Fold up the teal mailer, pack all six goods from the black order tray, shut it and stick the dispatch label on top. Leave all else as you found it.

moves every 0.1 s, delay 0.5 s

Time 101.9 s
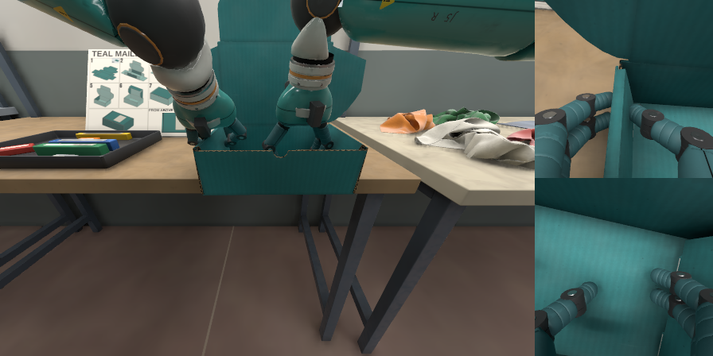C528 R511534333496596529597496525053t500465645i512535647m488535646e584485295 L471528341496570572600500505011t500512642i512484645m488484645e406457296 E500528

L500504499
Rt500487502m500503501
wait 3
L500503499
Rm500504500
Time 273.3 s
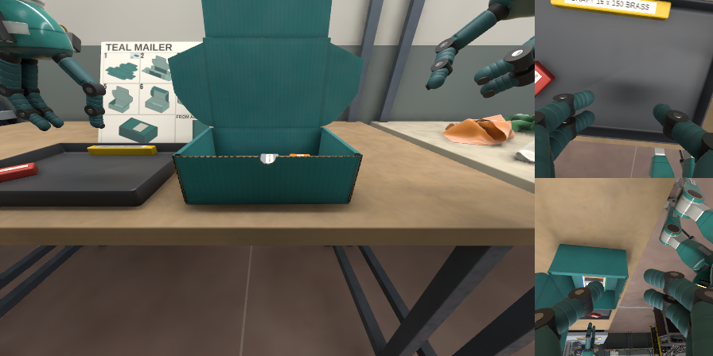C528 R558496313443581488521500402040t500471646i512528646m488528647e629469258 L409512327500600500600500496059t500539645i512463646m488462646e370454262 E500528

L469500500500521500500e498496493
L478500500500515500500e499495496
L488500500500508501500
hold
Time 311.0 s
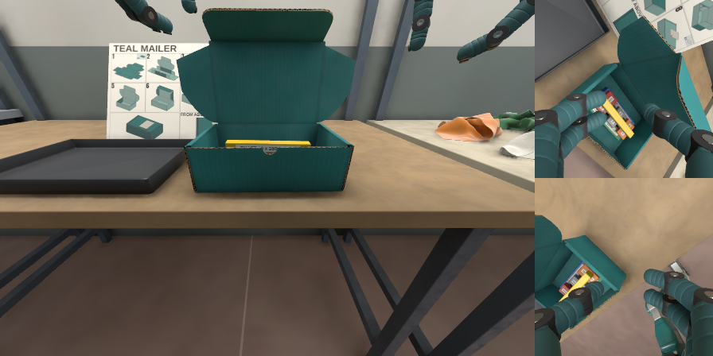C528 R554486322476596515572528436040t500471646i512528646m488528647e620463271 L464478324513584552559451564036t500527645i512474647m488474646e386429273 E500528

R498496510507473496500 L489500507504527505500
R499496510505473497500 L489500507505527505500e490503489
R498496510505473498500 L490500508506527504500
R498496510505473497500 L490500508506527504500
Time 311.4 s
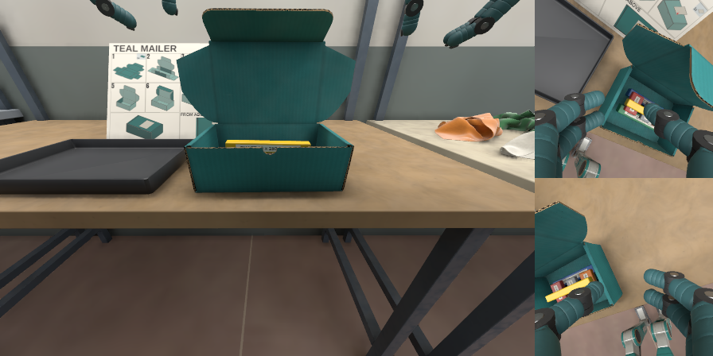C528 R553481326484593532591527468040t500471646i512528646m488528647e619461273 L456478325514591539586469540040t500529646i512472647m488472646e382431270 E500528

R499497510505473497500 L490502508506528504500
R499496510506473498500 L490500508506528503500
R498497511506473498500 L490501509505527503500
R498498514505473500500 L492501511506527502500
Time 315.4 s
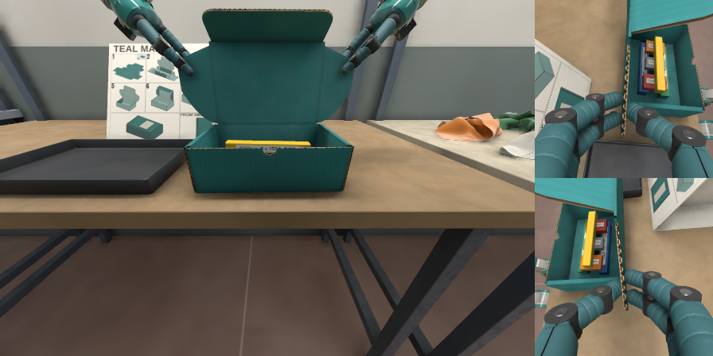C528 R538491358433574491497509600001t500491646i512508647m488509648e591472294 L456492354567574496504491401000t500509646i512492647m488491647e392457287 E500528

R500499497501507500500 L500499497500494500500
R499499494501513499500 L501498494500487501500e482491485
R498499490500519498500 L502497491501481502500e477487480
R496499488500524498500 L503497489501478502500e477486478
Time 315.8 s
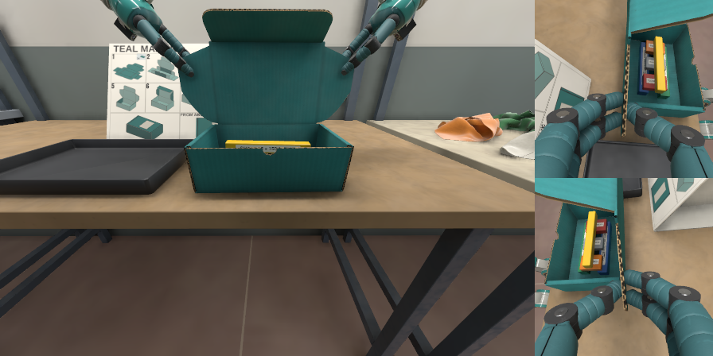C528 R538491358433574491497509599000t500493645i512507646m488508647e591473294 L456493354567574496504491401000t500508645i512493646m488493646e392457287 E500528

R495499487500525499500 L505496488500476501500e480485478
R495498487501525499500 L506496488500475501500e485483481
R493498488501525499500 L509496489501475502500e491482486
R491499489500526499500 L511496490501475502500e495482491
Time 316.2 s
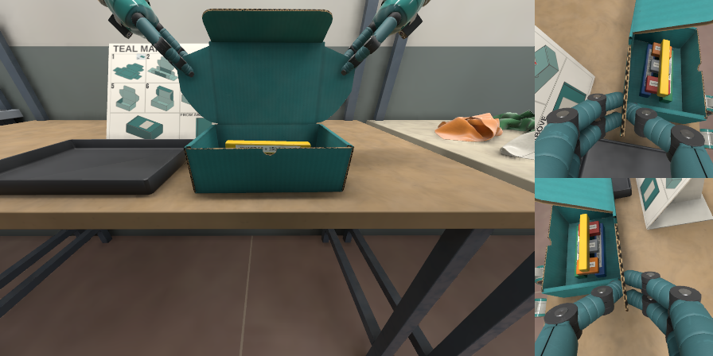C528 R538491356435576503515509598000t500493645i512507646m488508647e599476289 L456493352565576508522491403000t500508645i512493646m488492646e385454281 E500528

R491498490500526499500e505498496 L511495490500475501500e501483495
R490498490500526498500 L512495491500475501500
R489499491500526498500 L513497492501475502500
R488498493501526498500t500515493m500485493 L514495494501475502500
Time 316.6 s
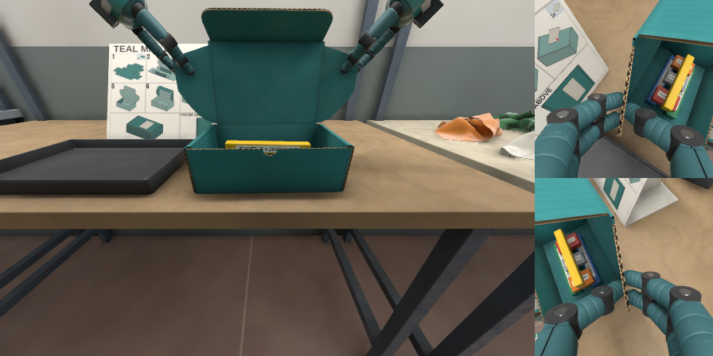C528 R537490351443577528552507585000t500493645i512507646m488508647e609478281 L458493348554578531557493418000t500507645i512493646m488491646e379447273 E500528

R487499495501526498500 L514496495500475502500i500514494
R487498496500526498500 L514496496501475502500
R487498496500526498500 L515496497501475502500
R487498497501526498500 L515497498501474502500e535490524
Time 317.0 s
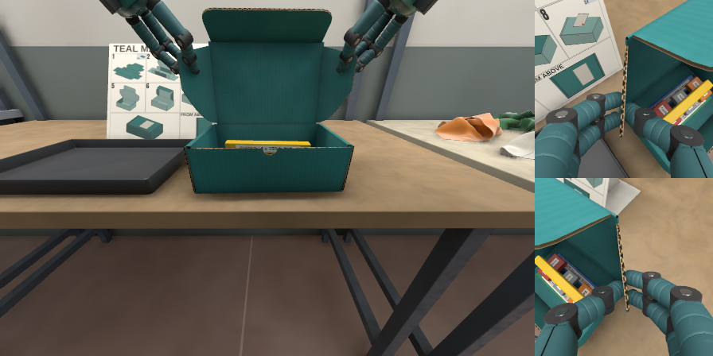C528 R534490348458579545578505563000t500493645i512507646m488508647e611477280 L461492344539579546581494441000t500507645i512492647m488492646e379442272 E500528

R488498499501525497500e469485521 L514497499501475502500e537490523
R487498500501523497500e470476519 L515497500501478502500e538492521
R485499502501517498500e473477515 L517498502500484501500
R484499504500510499500e477481511 L518498503500491501500
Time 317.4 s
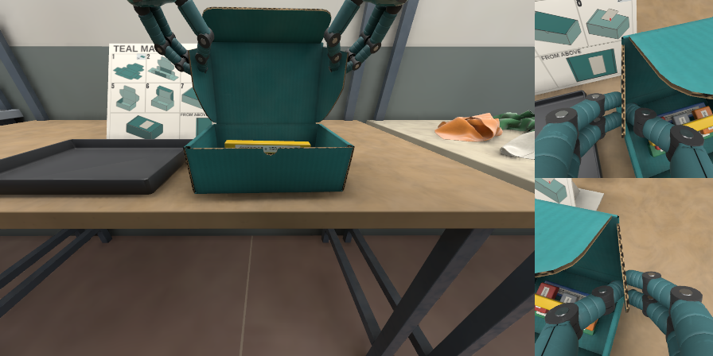C528 R529490346481580557596503528000t500493645i512508646m488508647e605475286 L465492342516580557597498476000t500507645i512491647m488492646e387439279 E500528

R489499503e487489506 L513498502
R495499501500501500500i500485493m500488494 Li500517492
L504497500
Lm500509496
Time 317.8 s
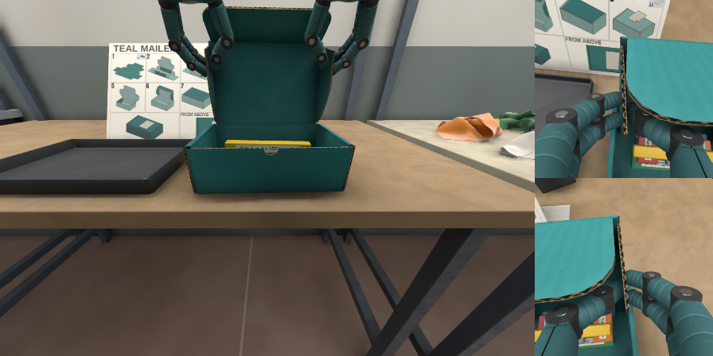C528 R524490345504580560600499494000t500493645i512508646m488508647e592469294 L470492342493580559599501510000t500507645i512491647m488493646e402435288 E500528

R500499500500498500500t500518490i500482492m500486493 L502497500t500490495i500513494m500507497
R509498500498493500500t500526483i500475488m500479489 L496496498499505499500t500496498i500505498m500502499
R518498500497488501500t500521488i500480491m500484492 L489495496497510499500t500501500i500499500m500499500
R518498500498483502500t500507497i500494498m500494498 L487496497498516499500t500502500i500498500m500498500
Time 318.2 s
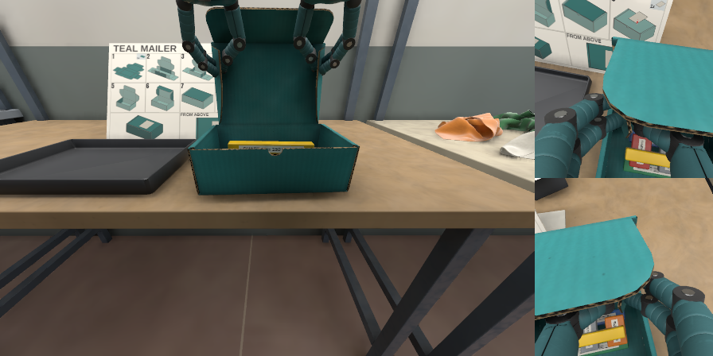C528 R521490346509580559599499487000t500493645i512510647m488506646e586464297 L473492343489580559599501516000t500507645i512490647m488494646e409435291 E500528

R515499501499479502500t500499501i500503501m500500499 L488497499499519498500t500500499i500499500m500501500
R511500501499481502500t500497500i500505500m500501499 L491499500500517498500t500501500i500498500m500500499
R508500501499486501500t500500499i500502500m500498499 L493500501500514499500t500504500i500496500m500498499
R508498501500487501500t500499499i500502500m500499499 L492498501500514499500t500511500i500491499m500489499
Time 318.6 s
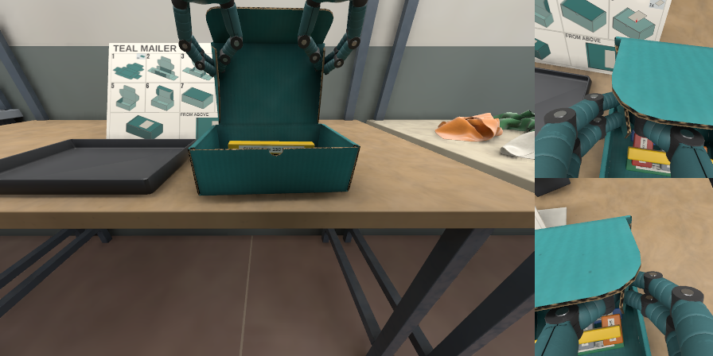C528 R525490346503582558600500496000t500493645i512508646m488507646e592464294 L471491342494582558600500510000t500508645i512490647m488492646e404435289 E500528

R509496500500485502500t500496500i500505500m500502499 L489495500500516499500t500505501i500498500m500494500
R513492498499480503500t500485500i500513500m500513499 L485491497500520498500t500510500i500492499m500487500
R517487497498478503500t500493500i500503500m500506500 L481486496499522498500t500505501i500497500m500495501
R519478495497487502500t500490500i500509500m500511501 L480477495496512498500t500508500i500493500m500493501
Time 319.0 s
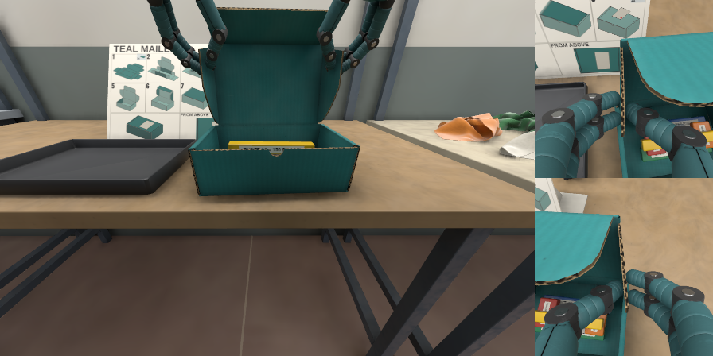C528 R529489346485582555597502523002t500491646i512511647m488510647e604465287 L468491342511582556599498484004t500510645i512487647m488490646e392437283 E500528

R518473495494499502500t500496500i500503500m500504501 L483473495492499499500t500504500i500496500m500498500e494488488
R512479502490511501500t500492500i500508500m500508500 L489480502488489500500t500506500i500494500m500496500e508485502
R506489510488519500500t500497500i500503500m500504500 L495490510484482500500t500503500i500497500e520489516
R502495515487522499500t500494500i500506500m500507500 L498496514483479501500t500505500i500496500m500495500
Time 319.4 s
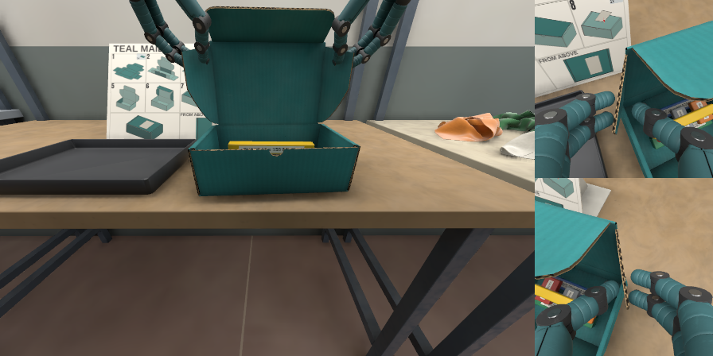C528 R533487346470581550589505545016t500483646i512518647m488515646e610465282 L463488341527582551592495461021t500519645i512482647m488480646e385438276 E500528

R502494515487523499500t500497500i500503500m500504500 L498495514484478501500i500497500
R502493513487523499500t500494500i500505500m500506500 L498494512484478501500t500504500i500496500m500496500
R502493513487523499500t500497500m500503500 L497495512483478502500t500503500i500496500m500497500
R501494514488523499500t500495500i500505500m500505500 L497496514483478502500t500504500i500496500m500496500
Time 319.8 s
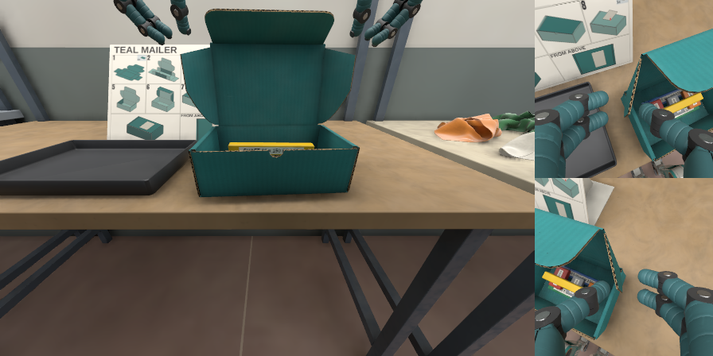C528 R540477346471587541592514537031t500475646i512524647m488523647e611459282 L457478341525589539595486470034t500526646i512475647m488475647e384433274 E500528

R501495514488523499500e473483513 L498496514484478501500i500496500
R498496513487522499500t500496500i500504500m500504500e471477511 L500497513485479501500t500503500m500497500
R494497512486522500500e467474510 L503499512484479502500t500502500i500498500
R490500512485522500500e461477510 L508501512483478502500
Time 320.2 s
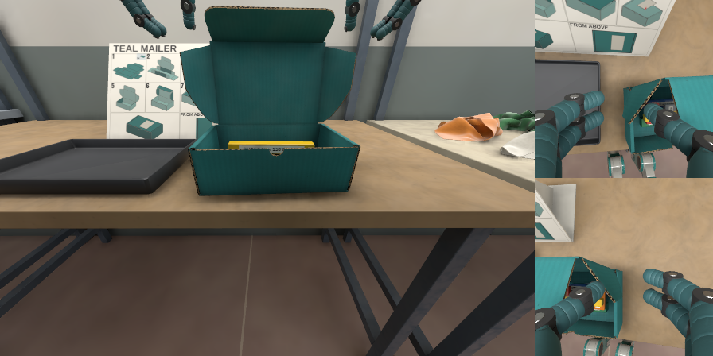C528 R541475351482593531598517505040t500471646i512528647m488528647e602455288 L456476346515596524599484502041t500530646i512472647m488471647e392431281 E500528

R488503512485521501500e457486510 L512504512484478501500t500502500i500498500m500498500
R487512509485519501500 L514513510485480501500
R487520505485515500500 L514521507487483501500
R491534500487508499500 L510534501493490501500
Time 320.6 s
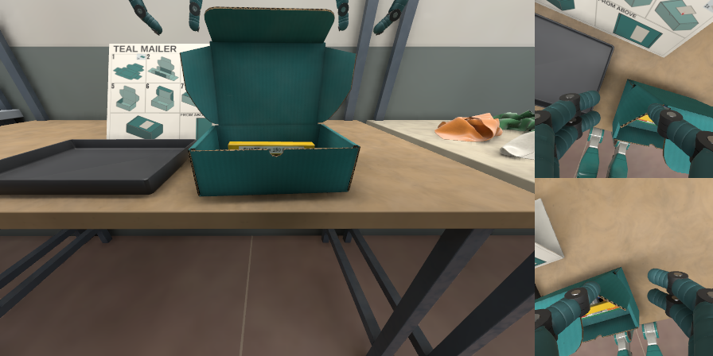C528 R540474357492599512592512464049t500466646i512533647m488533647e586445295 L456475352508600500591493541048t500533646i512468647m488468647e412431291 E500528

R495540496490502499500 L506540496
R497536495492500499500 L503536494
R498525496495500500500 L502526495
R499513498498500500500 L501513498
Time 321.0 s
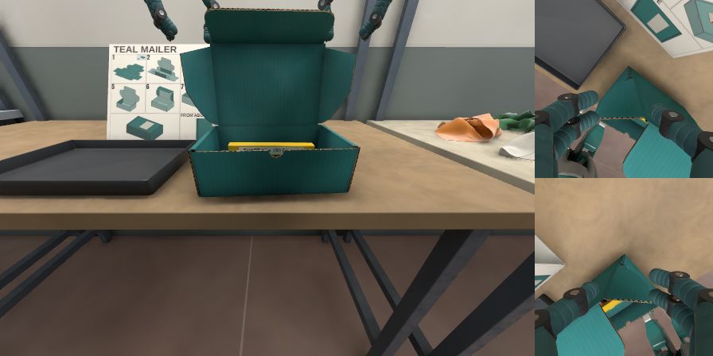C528 R535477360491599493580503440050t500466646i512533647m488533647e571441299 L461478355510598481577505564051t500535646i512466647m488466647e429435297 E500528

hold
L500500500
R500500500
R500500499 L500500499
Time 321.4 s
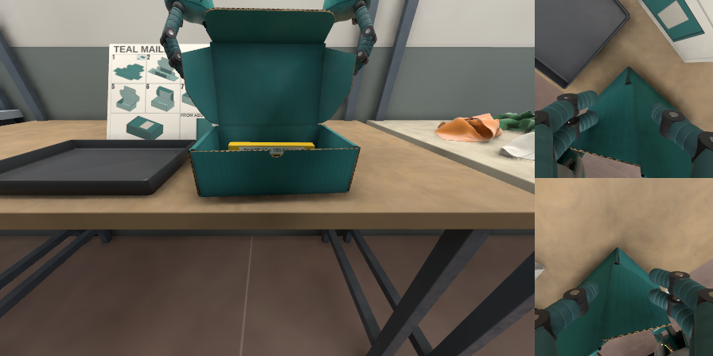C528 R532493358492597478577492437050t500466646i512533647m488533647e561450302 L463495354510597478573508568052t500535646i512466647m488466647e427444299 E500528

R498499493502502502500 L503498493504498499500
R495498487505504505500 L506496486508495497500
R493496482507507506500 L509494481509492495500
R489495479507512506500 L513494478508487494500
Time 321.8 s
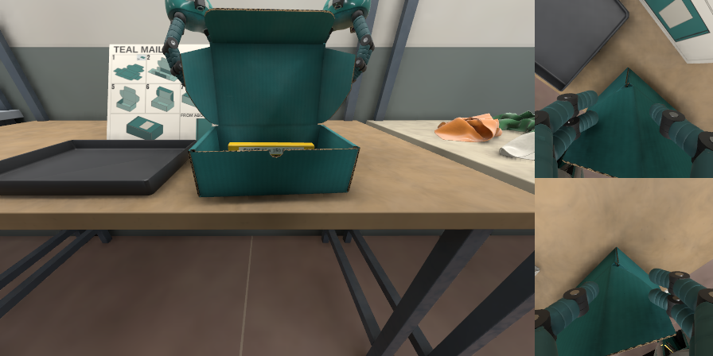C528 R532494358492597478577492437050t500466646i512533647m488533647e561451302 L464496353510597478573508568052t500535646i512466647m488466647e426444299 E500528

R487495481505514506500 L514495480506485493500
R489497487503512505500 L513496487502486494500
R493500490503508504500 L510498492501491496500
R497505487507504504500 L506503489506496497500m500501500
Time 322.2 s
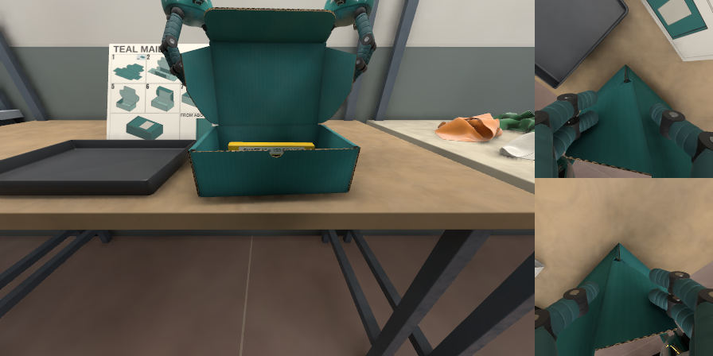C528 R530493353486598485574500432050t500466646i512533647m488533647e576453300 L466495348515598488568499574052t500535646i512466647m488466647e414440295 E500528

R500509482512500504500 L502507483512500497500e475493484
R501512478516499505500 L500511478517501497500m500502500
R501515477519498506500 L500515478520502497500t500499500
R501518479521497506500 L500518480521503496500
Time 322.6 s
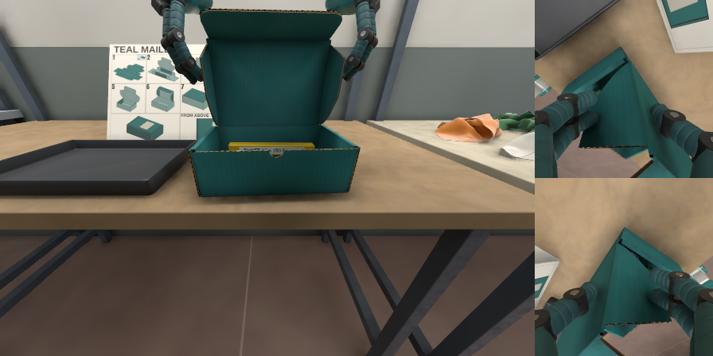C528 R526492347477597495560510421051t500466646i512533647m488534647e587454296 L471494342523597498552490585053t500536646i512466647m488465647e406438291 E500528

R501520482521496506500 L501520482521503496500
R501520484520496506500 L501520485520504496500t500498500
R500518488517496506500 L501518488518504497500
R500515491513497504500 L501514491514503497500
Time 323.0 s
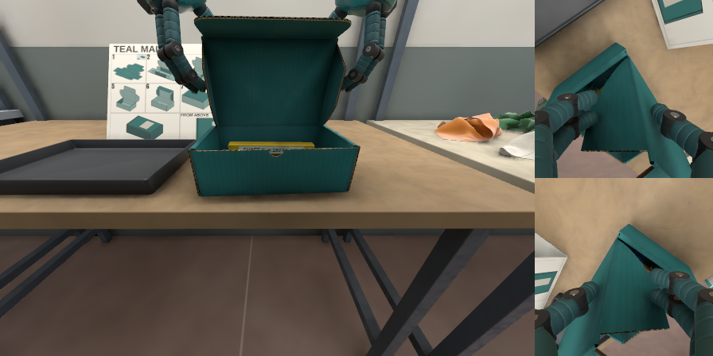C528 R526496341472595514559529424051t500465646i512533647m488534647e598457291 L472497336527595517551471581054t500536646i512466647m488465647e397436286 E500528

R500509495508498503500m500499500 L501509495509502498500t500497500
R499504498 Lt500498500
Lt500498499
Rm500498500 L500501501t500498499m500502499
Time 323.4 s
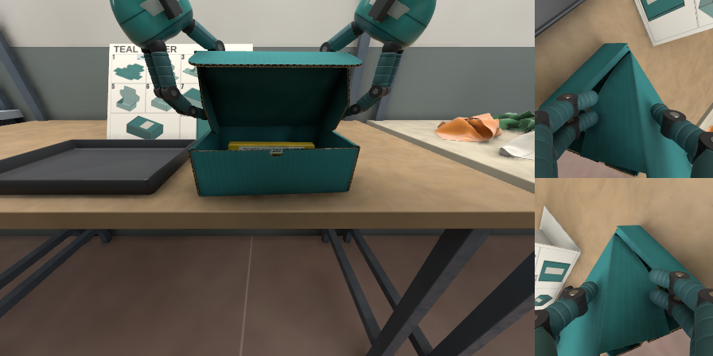C528 R526505333462582543558557443052t500465646i512533647m488534647e616464277 L472506328533582546552443563053t500536646i512466647m488466647e385440278 E500528

Rt500501500 Lm500503499
L495497501
L484488501499499500500
L480474500497493501500t500501500i500497500m500499500e490483483
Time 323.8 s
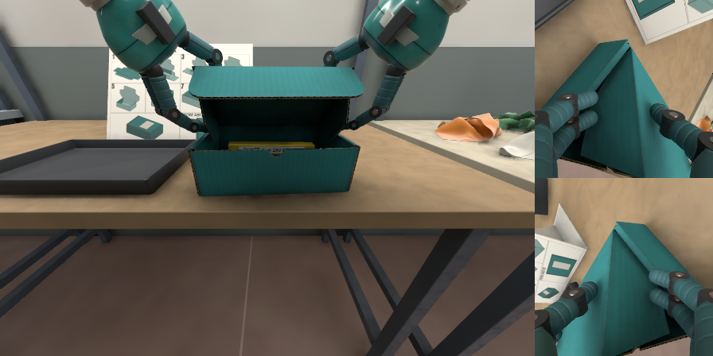C528 R526507332459577548558563448052t500465646i512533647m488534647e618466274 L472508327536577552552437557053t500535646i512466647m488465647e383442277 E500528

Rt500502500 L485459498492485501500t500503501e501473489
L495454495488479502500t500506501i500496500m500495501e514469500
Rm500498499 L506462492486476502500e525472511
Rt500502499 L517475488486475502500t500504500i500497500m500496500
R500501500 L527488485486475502500
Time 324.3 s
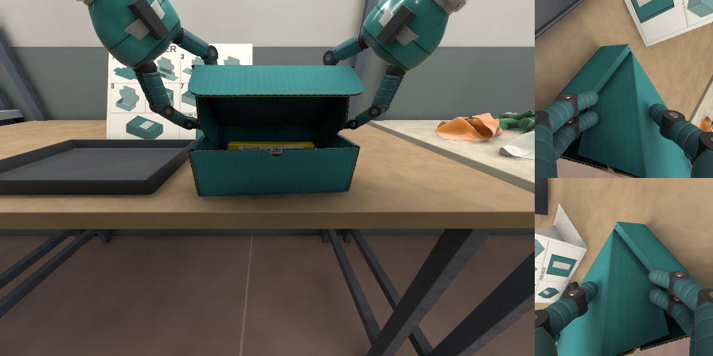C528 R526507332459578548558563448052t500465646i512533647m488534647e618465274 L469506327535578552552438558051t500534645i512466647m488466646e381441274 E500528

L536497483486475502500t500502500i500498500m500497500
Rm500499500 L542503483487477502500i500498500e558486527
Rt500503500 L544509485490482502500e556492523
L543517491493490501500e548500519
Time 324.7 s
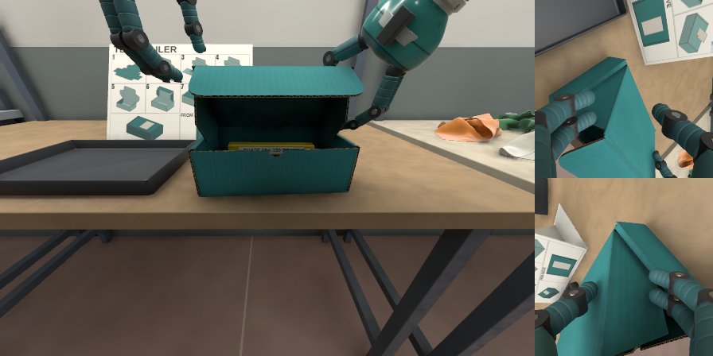C528 R526507332459578548558563448052t500465646i512533647m488534647e618466274 L466489325520586547534449579059t500538646i512463647m488463647e385429273 E500528

L535525499494497500500t500499500i500501500m500501500
L519531508493500499500i500501500
R504498500 L506533512495500499500t500498500
R513491501m500499501 L500528510503500499500t500493499i500505499m500505499
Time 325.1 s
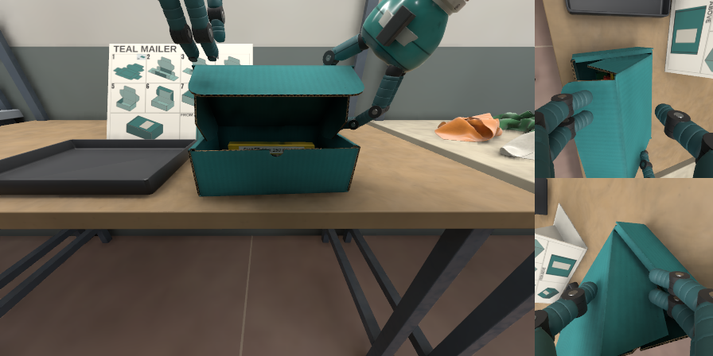C528 R526507332459578548558563448052t500464645i512533647m488533646e618466274 L483487317500595530499470595064t500541646i512460647m488460647e413422287 E500528

R523485501501498496500t500503500i500497500m500498500e512482485 L500523506508500500500
R531485500500496489500t500500501i500499500m500499500e509477487 L500520502507501500500t500495499
R533487499499494483500t500501500i500498500m500499500 L500519498t500500501i500502500m500502500
R531489499499493479500t500506499i500495499m500495499 L499517494t500503501i500499501m500499501
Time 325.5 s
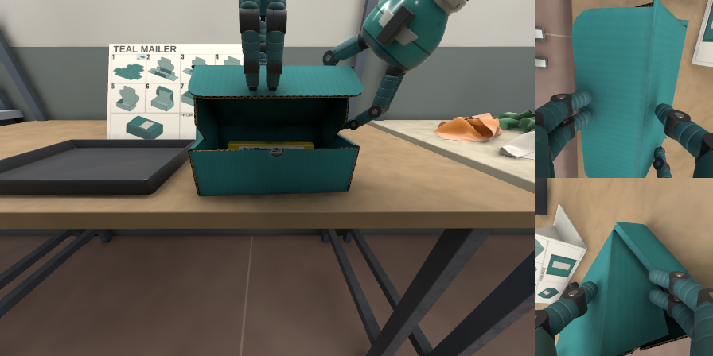C528 R526507332459578548558563448051t500465645i512533647m488534646e619465273 L495498318498598520494480598063t500541646i512460647m488460647e424428294 E500528

R529491499499493478500t500501500i500499500m500499500 L500514489497500500500
R527491498499493478500t500508499i500494499m500494500 L500512484491500500500t500504500i500498500m500498500
R523492498499493481500t500500501i500498500m500499500 L500511481488500499500t500501500i500499500m500499500
R518494499499495485500t500504500i500497500m500497500 L500512483489500499500t500499500i500498500m500498500
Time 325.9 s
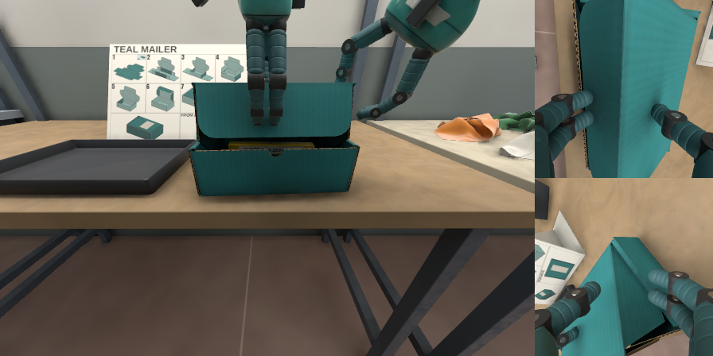C528 R537501332466582547566556451047t500467646i512532647m488532646e622457268 L495507320498596529494471596057t500535644i512461646m488462646e425431295 E500528

R512497499499497490500t500498500i500501500m500500501 L500513487491500500500t500501500i500497500m500497500
R505499499i500501500 L501514490492500500500t500501500
R501500500500500499500t500498500 L501511493494500499500t500499500e501506502
L500506497t500498500
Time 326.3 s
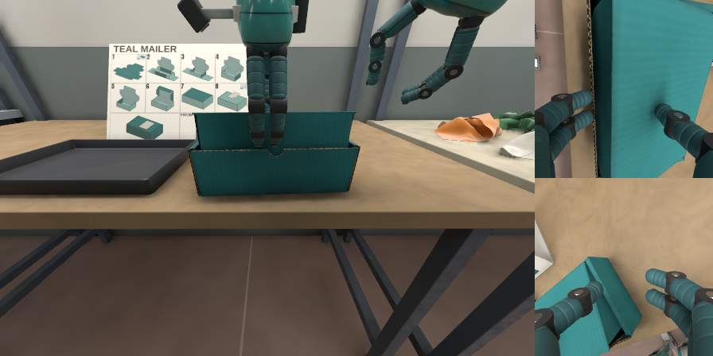C528 R550497331488589543586531459039t500472645i512528646m488529646e621452269 L495513314498598521494479597065t500543645i512460647m488460647e425434296 E500528

Rm500500499 L499504499498501500500
Lt500495500
hold
R497500500501501503500 L500498499t500494501
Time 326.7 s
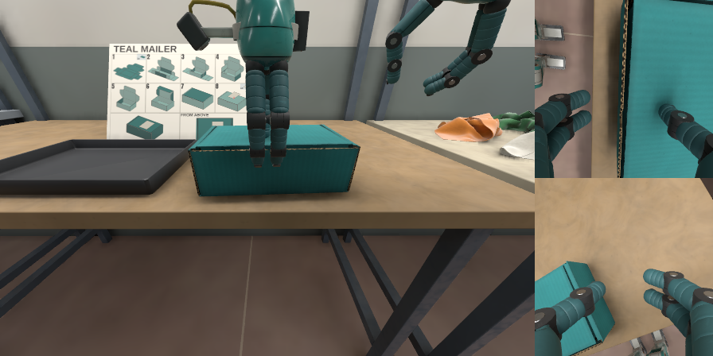C528 R555496330497591542590520462039t500472645i512528646m488528647e621451269 L495518309499600510493490599070t500545645i512458647m488458647e426438298 E500528

R491500499501504510500 L499487499t500494501
R485500497502506516500t500502500i500499500m500499500 L492476500499500498500t500497500i500502500m500502500
R479501496503508522500t500505499i500496500m500496500 L478472499499500494500t500492499i500508499m500508499
R475501496504509525500t500501500i500499500m500499500e510503485 L464476496499501491500t500498500i500502500m500502500
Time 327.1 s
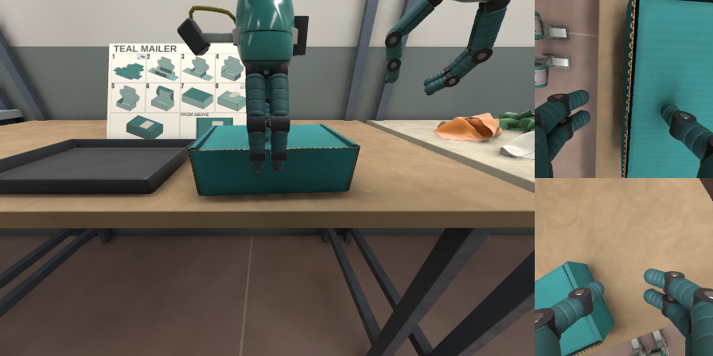C528 R555496330497591542590520462040t500471645i512528646m488528647e621451270 L495518308500600508494492599072t500546645i512457647m488458647e425437298 E500528

R473501496504510526500e510502485 L455484495499502489500t500497500i500505500m500505500
R474501495504510527500i500500501m500500501e510506485 L451489495499502487500t500493499i500506500m500506500
R474502495503509527500 L450491495499502487500t500498500i500502500m500502500
R475502496503509526500t500501500i500499500m500499500 L451490494498502488500t500495500i500505500m500505500e441506451
